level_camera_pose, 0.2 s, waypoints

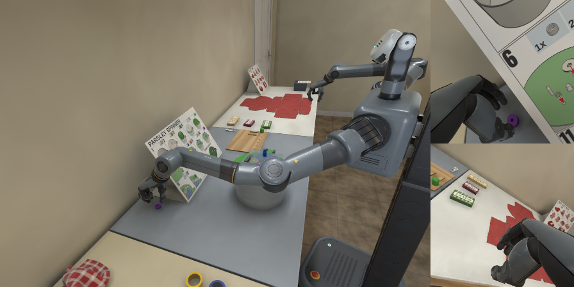R 613 507 1473, 0 100 -1, -76 0 65, 31, tips 17 23 123, 26 70 125, 6 70 125, -13 40 66. L -285 613 719, 1 100 1, 96 -1 -27, 37, tips 16 -20 124, 26 -73 125, 6 -74 125, -13 -40 66. Base. Camera 662, -4 47 88, 100 7 0
R653627618500600499424500565031t500500500i500500500m500500500r500500500 L429653430501600501596499473037t500500500i500500500m500500500r500500500 B500500500

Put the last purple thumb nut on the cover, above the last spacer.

R653627618500600499424500565030m500499499 L429654430501600501596499471037i500499500r500500499
